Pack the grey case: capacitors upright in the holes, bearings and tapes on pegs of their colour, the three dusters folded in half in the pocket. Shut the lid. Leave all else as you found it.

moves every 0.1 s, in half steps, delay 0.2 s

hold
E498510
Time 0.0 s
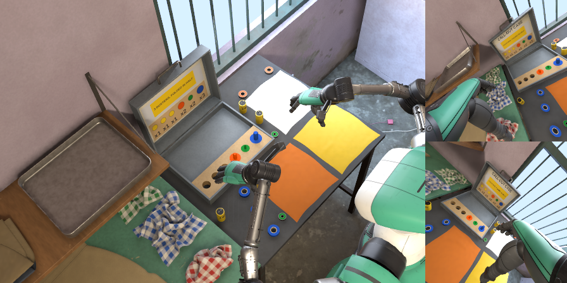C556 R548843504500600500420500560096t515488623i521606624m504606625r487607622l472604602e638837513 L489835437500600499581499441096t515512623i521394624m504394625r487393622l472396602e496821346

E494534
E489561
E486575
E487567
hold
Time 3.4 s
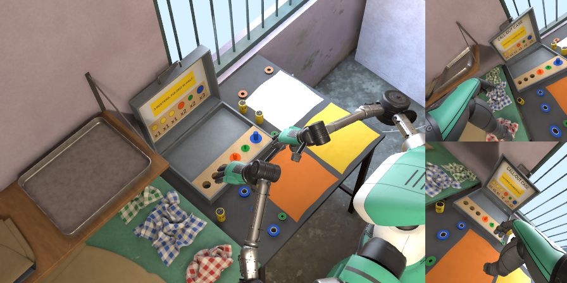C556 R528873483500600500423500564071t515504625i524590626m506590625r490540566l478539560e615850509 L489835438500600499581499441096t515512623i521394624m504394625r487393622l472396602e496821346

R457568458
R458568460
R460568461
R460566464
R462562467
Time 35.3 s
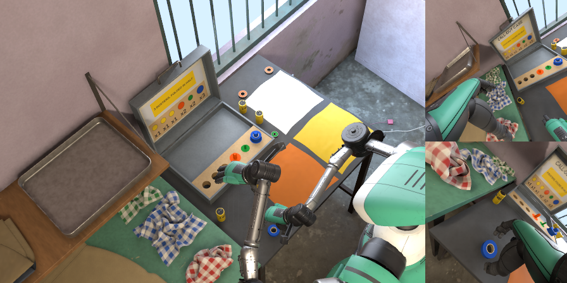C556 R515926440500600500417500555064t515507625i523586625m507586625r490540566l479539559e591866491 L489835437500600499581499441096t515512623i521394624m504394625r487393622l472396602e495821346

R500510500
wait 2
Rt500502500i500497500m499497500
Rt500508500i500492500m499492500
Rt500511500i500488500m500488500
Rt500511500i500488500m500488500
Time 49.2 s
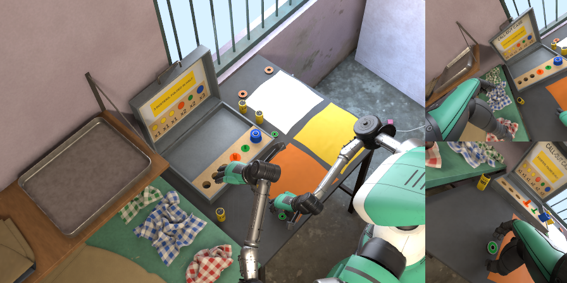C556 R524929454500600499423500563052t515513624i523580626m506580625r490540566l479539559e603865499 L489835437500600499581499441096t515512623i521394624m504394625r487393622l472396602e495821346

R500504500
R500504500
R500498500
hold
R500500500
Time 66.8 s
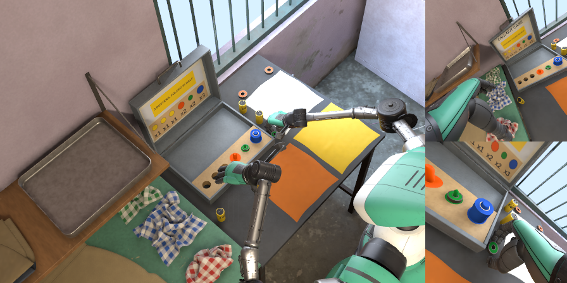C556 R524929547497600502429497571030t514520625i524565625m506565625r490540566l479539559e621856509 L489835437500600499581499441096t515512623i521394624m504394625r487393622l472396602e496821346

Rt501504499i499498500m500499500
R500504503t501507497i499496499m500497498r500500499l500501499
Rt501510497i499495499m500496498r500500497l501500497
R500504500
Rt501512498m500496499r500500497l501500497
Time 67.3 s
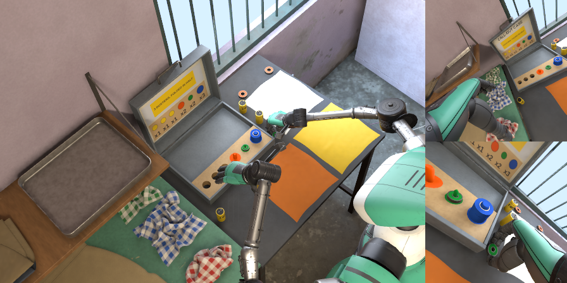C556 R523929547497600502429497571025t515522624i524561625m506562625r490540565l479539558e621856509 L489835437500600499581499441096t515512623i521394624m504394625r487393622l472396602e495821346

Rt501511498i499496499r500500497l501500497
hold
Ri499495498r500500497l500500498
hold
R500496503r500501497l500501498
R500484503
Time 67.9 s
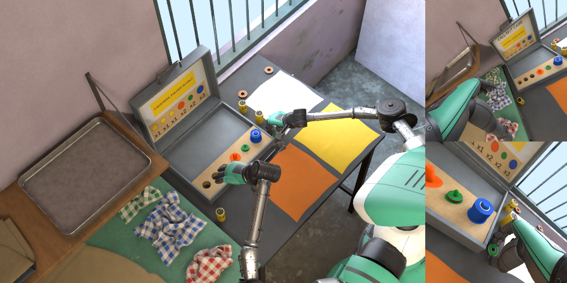C556 R524929547497600502429496571024t515523624i524560625m506562625r490540560l479539554e621856509 L489835437500600499581499441096t515512623i521394624m504394625r487393622l472396602e495821346

R501470501t501509499i500496499r500501498
R501460501t501507499m500497499r500501499l500501500
R501456501r499502500
R500456500
R499458499r500501501
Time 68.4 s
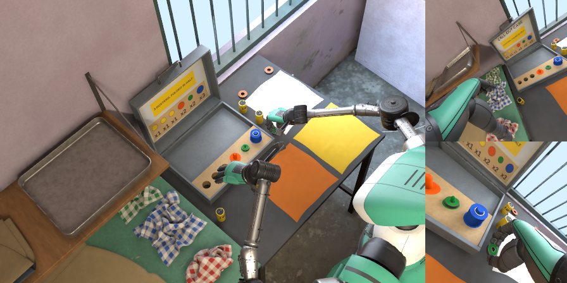C556 R524921547497600503430496571024t515523625i524561625m507562625r490542557l479541552e623853510 L489835437500600499581499441096t515512623i521394624m504394625r487393622l472396602e495821346

R490460496t501507499m500497499
R478462488t500505499i499499500m500498500
R466466483t499499501i500502501m500500501r500498508l500498507
R473478487t499502501m500501501
R492492494t500502501
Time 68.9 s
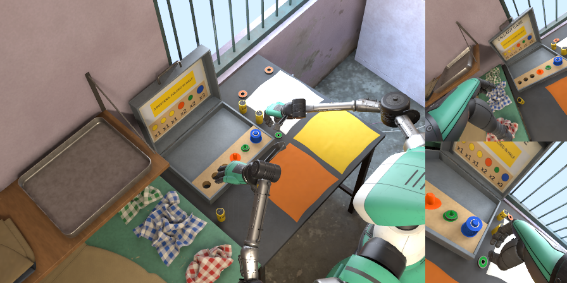C556 R519911545497600502429496571011t515531623i523557625m506558625r490542560l479540554e621850510 L489835437500600499581499441096t515512623i521394624m504394625r487393622l472396602e495821346

Rt500502500m500499500
Rt500506498i500498499m500497499r500500499l501501499
Rt500502500i500501500m500501500r500499500l501500500
Rr500499500
Rt500496502i500505502m500501500r500500501l500500501
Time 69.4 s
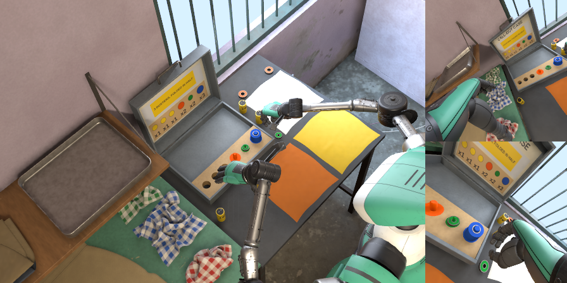C556 R518910545497600502429496571007t515535623i524558625m506557625r490540565l479539559e620849510 L489835438500600499581499441096t515512623i521394624m504394625r487393622l472396602e496821346

Rt499486503i499517504m499490491
Rt500474502i497530502m499482472
Rt500463499i494533499m499487459
Rt501469497i496526496m501496463
Ri495518495m501500479
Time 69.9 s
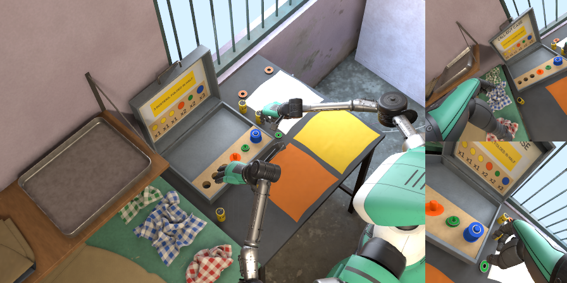C556 R518910545497600502429496571040t515510627i521588628m505542597r490540566l479539560e620850510 L489835437500600499581499441096t515512623i521394624m504394625r487393622l472396602e495821346

Rt500490498i496510497
Rt500494499m500500496
hold
Rt500504501i500499501
R506500500t500510501i500494502
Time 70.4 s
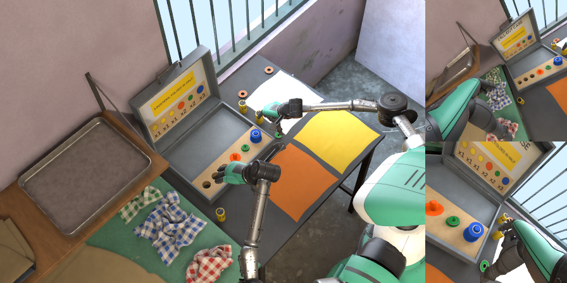C556 R518910545497600502429496571072t515488623i515606624m506543574r490540566l479539560e620850510 L489835437500600499581499441096t515512623i521394624m504394625r487393622l472396602e495821346

R511500500t500515501i500489502
R517502500499500499500t500512498i500485500
R520502500t500511492i500488497
R523504503499500499500t500512484i500490490
R520506503t501510485i501490484
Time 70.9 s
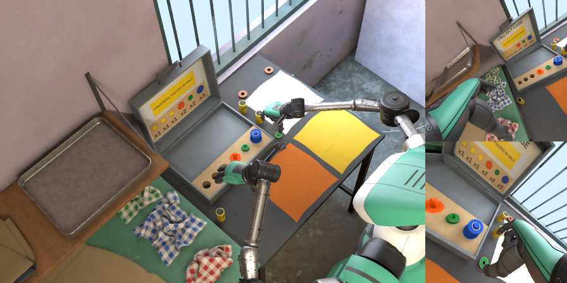C556 R522910545498600502430497571046t515506622i515589624m506543574r490540566l479539560e623849511 L489835437500600499581499441096t515512623i521394624m504394625r487393622l472396602e496821346

R518508502499500499500t500505491i501490486
R518510502t500504496i500497493
R516510502499500499500t500503498i500497497
R513510502t500501500i500499500r500500499
R507510502499500499500t500500499i500501499
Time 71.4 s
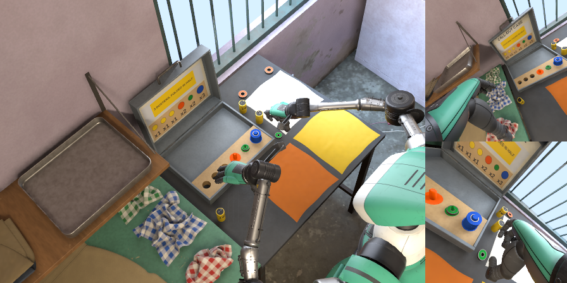C556 R526913545499600501429498571028t516517607i516578608m506543574r490540566l479539560e627849511 L489835437500600499581499441096t515512623i521394624m504394625r487393622l472396602e495821346

R503512500t500501500i500499500
R501514499499500499500t500504499i500496499m500500499r500500499l500500499
R501516499t500501500i500499500m501500500r500500501l500499500
R500516500i500499500m500500501r500500501l500499500
R500514500m500500501l500500501
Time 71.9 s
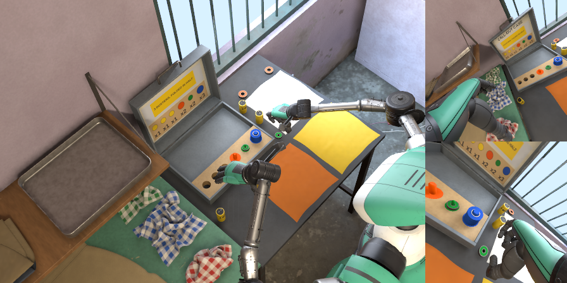C556 R528917545500600500429500571025t516520606i516574607m506543574r490540565l479539559e627851511 L489835437500600499581499441096t515512623i521394624m504394625r487393622l472396602e495821346

R500514500
R500514500
hold
R500502500
hold
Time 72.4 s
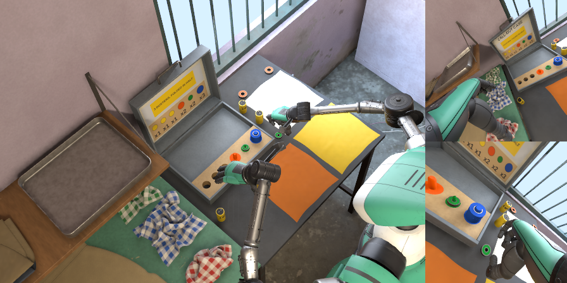C556 R528920546500600500430500571026t516519607i516575608m506543575r490540566l478539560e626852510 L489835437500600499581499441096t515512623i521394624m504394625r487393622l472396602e495821346

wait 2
R500508500
R499516499
R499522499
R500522500
R501524501
R500524500
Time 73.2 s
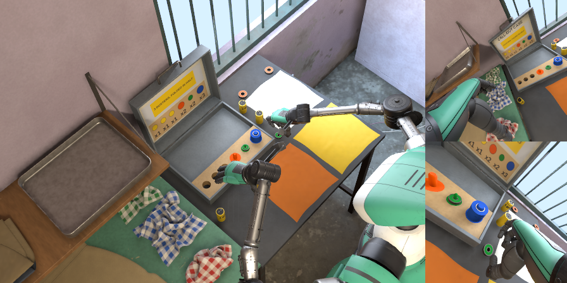C556 R527924545500600500429500571026t516519607i516575608m506543575r490540566l478539560e625854510 L489835437500600499581499441096t515512623i521394624m504394625r487393622l472396602e495821346

R501522499
R501518499
R500510500
hold
hold
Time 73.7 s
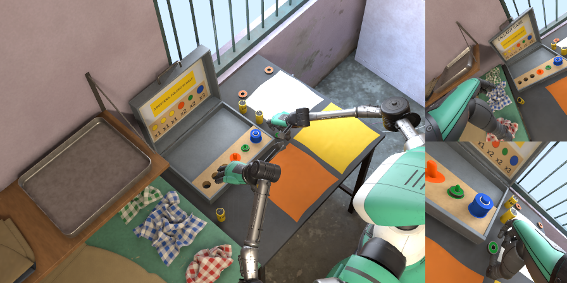C556 R527930545500600500429500571026t516519607i516575608m506543575r490540566l478539560e624856509 L489835437500600499581499441096t515512623i521394624m504394625r487393622l472396602e495821346

hold
R500502500
R500504500
R500506500
R500506500
R501506499
R501504499
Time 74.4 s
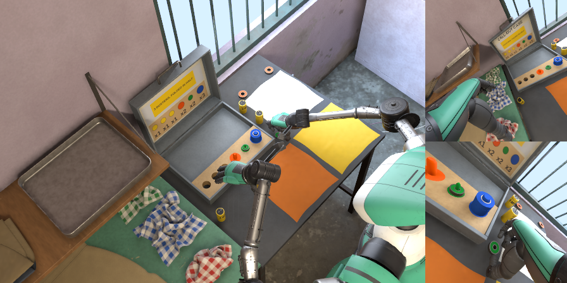C556 R527931546500600500430500571026t516519607i516575608m506543575r490540566l478539560e623856509 L489835437500600499581499441096t515512623i521394624m504394625r487393622l472396602e495821346

R500504500
R500506500
R500506500
R500506500
R500504500
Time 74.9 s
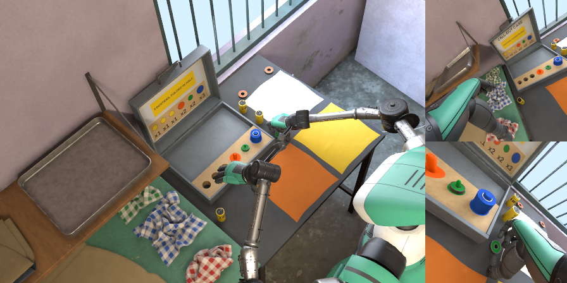C556 R527933546500600500430500571026t516519607i516575608m506543575r490540566l478539560e623857509 L489835437500600499581499441096t515512623i521394624m504394625r487393622l472396602e495821346

R500504500
R500504500
R500506500
hold
R501498499
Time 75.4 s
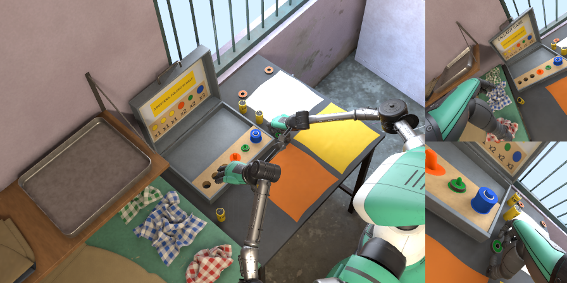C556 R527934546500600500430500571026t516519607i516575607m506543575r490540566l478539560e623857508 L489835437500600499581499441096t515512623i521394624m504394625r487393622l472396602e495821346

Ri500501501
hold
hold
R500500500
hold
Rt501505500i501495500
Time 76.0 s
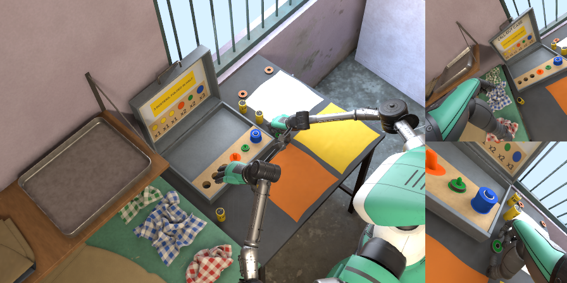C556 R527934546500600500430500571026t516519607i516575608m506543575r490540566l478539560e623857508 L489835437500600499581499441096t515512623i521394624m504394625r487393622l472396602e495821346

hold
Ri500495500
Ri500495500
Ri500495500
Rt500502500i501495500
Rt500503500i501495500
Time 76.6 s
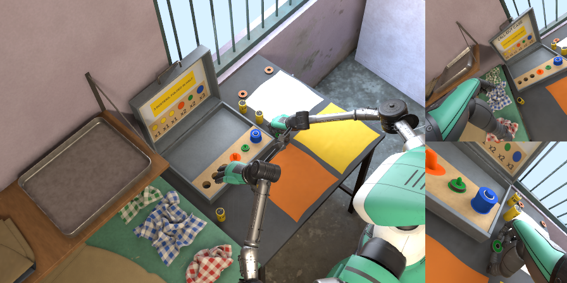C556 R527934546500600500430500571017t517524607i517568608m506543575r490540566l478539560e623857508 L489835437500600499581499441096t515512623i521394624m504394625r487393622l472396602e495821346

Ri500499500
Rt500501499i500498499m500500499r500500499l501500499
Rt500503498i500496498m500500497r500500497l501500497
hold
R500500500t500504498i501494498m500500497r500500497l501500497
Rt500504499m500500497r500500497l501500497
R500496500m500500497r500500497
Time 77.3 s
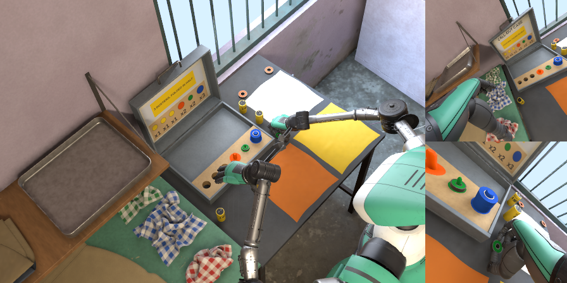C556 R527934546500600500429500571014t517526606i517566608m506543572r490540564l479539557e623857508 L489835437500600499581499441096t515512623i521394624m504394625r487393622l472396602e495821346

R500490500m500500497r500500497l500500498
R500482500m500500497r500500497l500500498
R500480500
R499480499m500500497r500501497l500501498
R501480499
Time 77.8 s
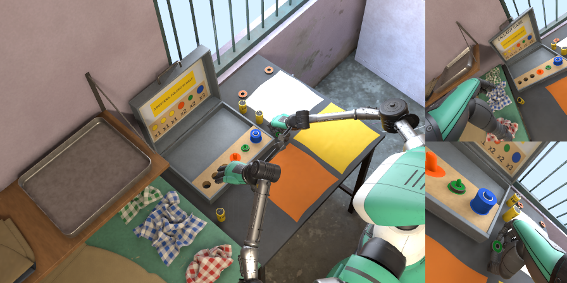C556 R527932546500600500430500571014t517526607i517566608m506544567r491540559l479539554e624856509 L489835438500600499581499441096t515512623i521394624m504394625r487393622l472396602e495821346

R501484501m500500497
R500492500
Rm500501498r499501499l500501499
hold
R500498500
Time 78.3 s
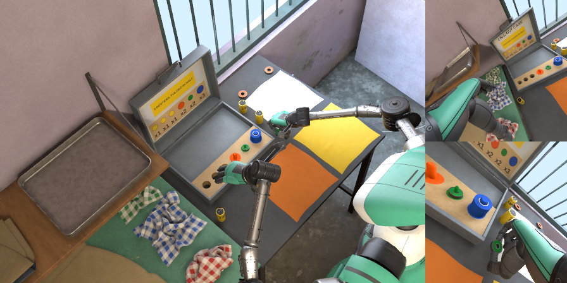C556 R527928546500600500430500571014t517526607i517566608m506544563r491541557l479540552e624855509 L489835437500600499581499441096t515512623i521394624m504394625r487393622l472396602e495821346

R500492500m500501500r500502499l500501499
R500476500
R500464500
R500458500
R501460499
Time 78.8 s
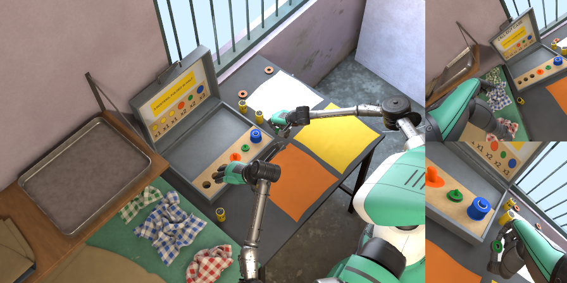C556 R527924546500600500429500571015t517526607i517566608m506545563r490543556l478542551e625853510 L489835437500600499581499441096t515512623i521394624m504394625r487393622l472396602e495821346

R500462500
R494466497
R485468493
R471470484
R458474477
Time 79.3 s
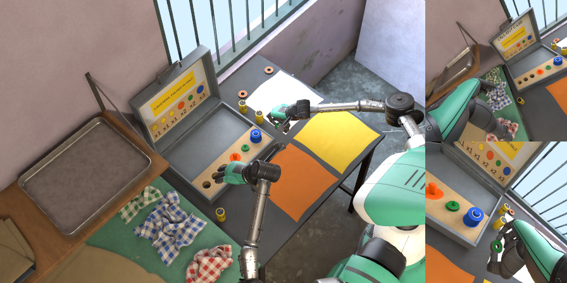C556 R526914545500600500430500571015t517526607i517566608m506545563r490543556l478542550e626850511 L489835437500600499581499441096t515512623i521394624m504394625r487393622l472396602e495821346

R449476474
R444480471
R444486471
R444492471
R444496471
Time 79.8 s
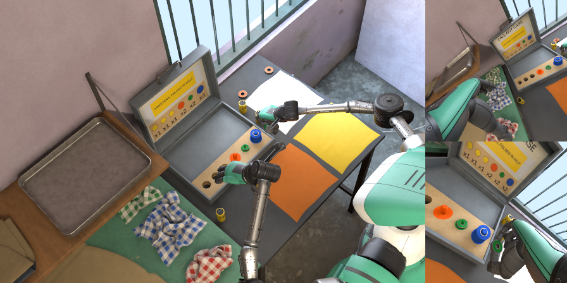C556 R512909538500600500429500571015t517526607i517566608m506545563r490543556l478542550e614850509 L489835437500600499581499441096t515512623i521394624m504394625r487393622l472396602e495821346

R442502469
R444504468
R447504471
R457504475
R468506481
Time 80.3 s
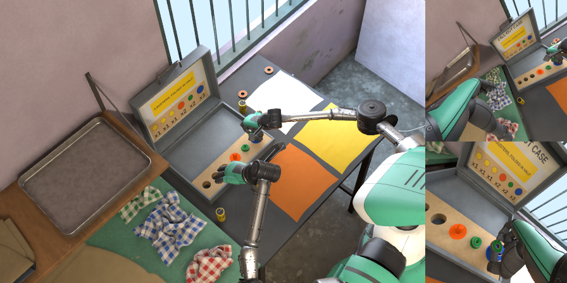C556 R497909530500600499430501571015t517526607i517566608m506545563r490543556l478542550e599851502 L489835437500600499581499441096t515512623i521394624m504394625r487393622l472396602e495821346

R480512488
R493520496
R500528500
R500534500
R499530499
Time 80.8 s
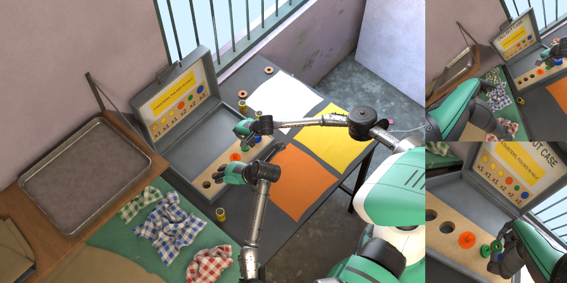C556 R492914527500600500430500571015t517526607i517566608m506545563r490543556l478542550e594852499 L489835437500600499581499441096t515512623i521394624m504394625r487393622l472396602e496821346

R500516500
hold
hold
hold
R503502500
R503504500
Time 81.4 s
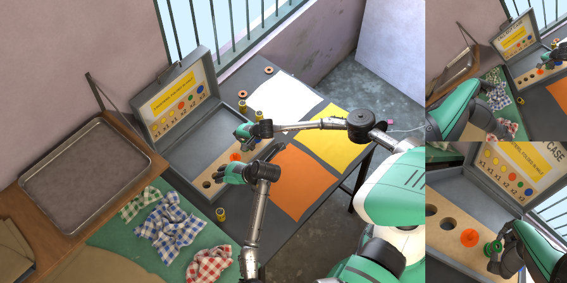C556 R492918527500600500430500571015t517526607i517566608m506545563r490543556l478542550e593854498 L489835437500600499581499441096t515512623i521394624m504394625r487393622l472396602e496821346

R503506500
R500506500
R500506500
R500506500
R501506501
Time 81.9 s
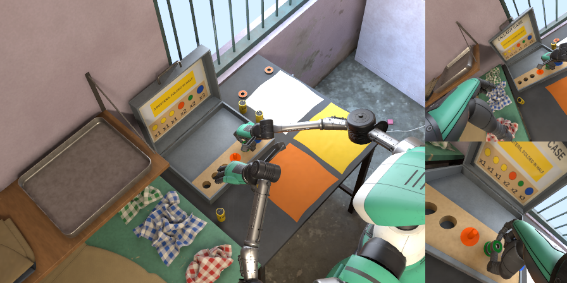C556 R492920527500600500429500571015t517526607i517566608m506545563r490543556l478542550e593855497 L489835437500600499581499441096t515512623i521394624m504394625r487393622l472396602e496821346

R500498500
hold
hold
hold
hold
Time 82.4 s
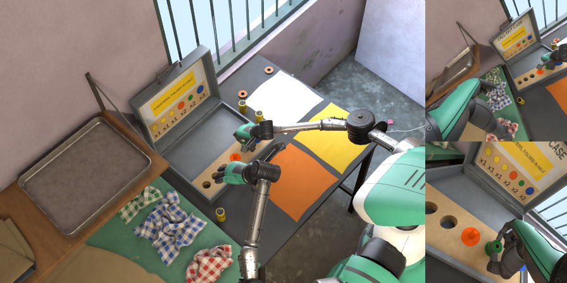C556 R492920527500600500430500571015t518526607i517566608m506545563r490543556l478542550e593855497 L489835437500600499581499441096t515512623i521394624m504394625r487393622l472396602e495821346

hold
R501500501
hold
R501504499
R501506499501502499500
R500506500
R500506500500500500500
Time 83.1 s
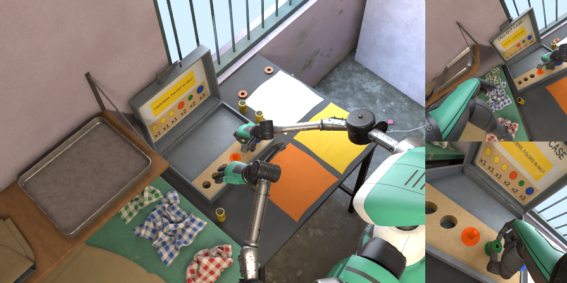C556 R493921527500600500430500571015t518526607i517566608m506545563r490543556l478542550e593855497 L489835437500600499581499441096t515512623i521394624m504394625r487393622l472396602e495821346

R501506499
R500506500
R500506500
R500506500
R500506500
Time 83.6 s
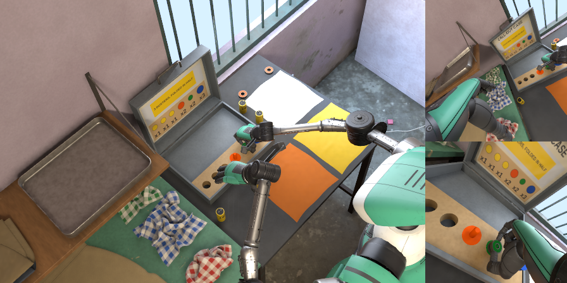C556 R493922527500600500430500571015t518526607i517566608m506545563r490543556l478542550e592856497 L489835437500600499581499441096t515512623i521394624m504394625r487393622l472396602e495821346

R501508499
R500498500
R500498500
hold
hold
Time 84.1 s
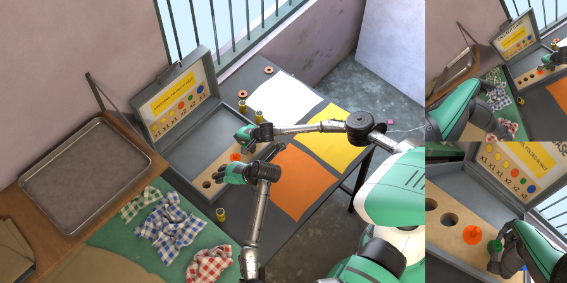C556 R493923527500600500430500571015t517526607i517566608m506545563r490543556l478542550e592856497 L489835437500600499581499441096t515512623i521394624m504394625r487393622l472396602e495821346

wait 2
Rt500502499i501496499
R501500499501498501500t500501500i500499500
Rt500499500i500501500
R500500500500500500500t500498500i500501500
Rt500497500i500502500
Rt500497500i500502500
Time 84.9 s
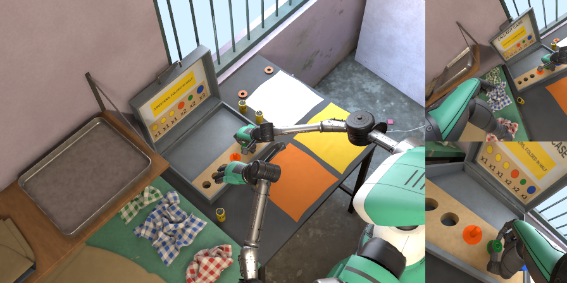C556 R493923527500600501429499571016t518526607i517567608m506545563r490543556l478542550e593856497 L489835437500600499581499441096t515512623i521394624m504394625r487393622l472396602e495821346

Rt499494500i499507499m500499502r500499502l500499501
Rm500499506r500498504l500499503
Rt499497500m500498507r500497505l501498506
R501496499m500499507r500499506l500499504
R501482499m500500506
